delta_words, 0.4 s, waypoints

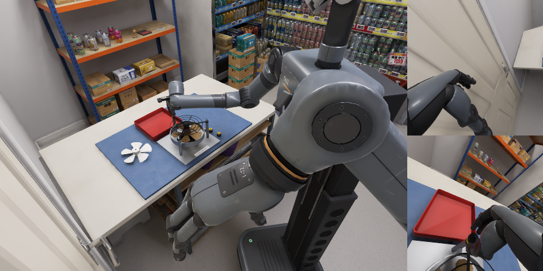R -215 780 1123, -1 100 -2, -34 1 94, 31, tips 17 23 124, 26 70 125, 6 70 124, -13 40 67. L 7 331 187, 0 100 0, 99 0 13, 96, tips 17 13 122, 29 -106 123, 6 -107 125, -18 -107 121. Base. Camera 946, -3 65 76, 100 5 0

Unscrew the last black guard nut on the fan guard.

R right 1 cw 46 tipright 1 close 5t500504500i500496500m500498501r500500500 L right 0 B500500500
